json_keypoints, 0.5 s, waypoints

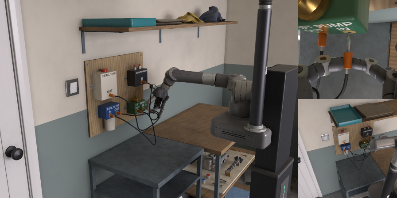R 722 -61 1003, 35 43 -83, 10 -90 -42, 8, tips 0 -17 156, 30 100 175, 0 15 159, -30 95 177. Camera -529 1396 1600, 63 -73 -26, -76 -65 -1
{"arm": {"points": [679.4, -112.3, 1102.6, 720.4, -48.3, 1008.6, 723.1, -73.9, 996.7], "thumb": [0.0, -16.8, 155.7], "index": [30.3, 99.8, 174.7], "middle": [0.0, 14.9, 159.3], "ring": [-30.3, 94.8, 176.7]}}

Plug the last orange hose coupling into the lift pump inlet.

{"arm": {"points": [691.6, -111.1, 1102.4, 733.3, -51.1, 1006.6, 735.3, -69.2, 998.3], "thumb": [0.0, -1.8, 148.7], "index": [30.3, 99.6, 174.8], "middle": [0.0, -16.6, 134.8], "ring": [-30.3, 95.0, 176.3]}}
